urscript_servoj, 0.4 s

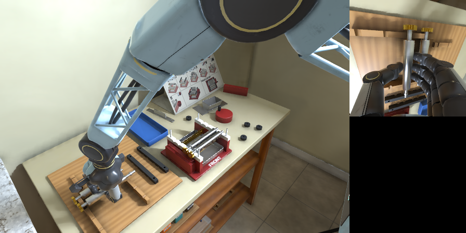R joints -45 57 -21 93 18 20 28, 759 343 58, 29 -5 -95, 94 -16 30, 19, tips 0 -22 175, 30 20 178, 0 20 178, -30 20 178. Torso joints 646. Base. Camera 275 586 697, 50 -64 -59, -80 -60 -3
servoj([-0.7841, 0.9938, -0.3737, 1.6296, 0.3152, 0.3421, 0.4855])
rq_move(223)
set_thumb([0.000, -0.022, 0.175])
set_index([0.030, 0.020, 0.178])
set_middle([0.000, 0.020, 0.178])
set_ring([-0.030, 0.020, 0.178])
set_torso([0.646])
set_base([0.000, 0.000, 0.0000])

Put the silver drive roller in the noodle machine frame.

servoj([-0.7194, 0.8983, -0.3589, 1.6960, 0.3390, 0.4022, 0.3799])
rq_move(248)
set_thumb([0.000, -0.003, 0.168])
set_index([0.030, 0.007, 0.174])
set_middle([0.000, 0.010, 0.174])
set_ring([-0.030, 0.007, 0.174])
set_torso([0.647])
set_base([0.000, 0.000, -0.0001])
